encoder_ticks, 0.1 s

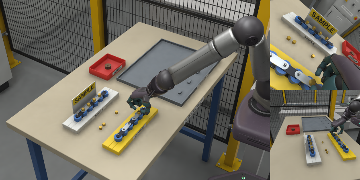R joints -55 32 -27 105 -29 19 66, 524 245 52, 0 0 -100, 100 -8 0, 13, tips 17 27 106, 17 66 108, 7 44 70, -10 42 61, -21 39 55. Torso joints 644. Camera -27 1287 1125, 37 -68 -63, -88 -48 0
1418,2410,1743,3242,1719,2266,2795,13,17,27,106,17,66,108,7,44,70,-10,42,61,-21,39,55,644

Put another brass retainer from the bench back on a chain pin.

1484,2420,1790,3179,1746,2300,2735,11,18,28,106,17,66,108,6,43,73,-10,40,65,-21,39,58,644
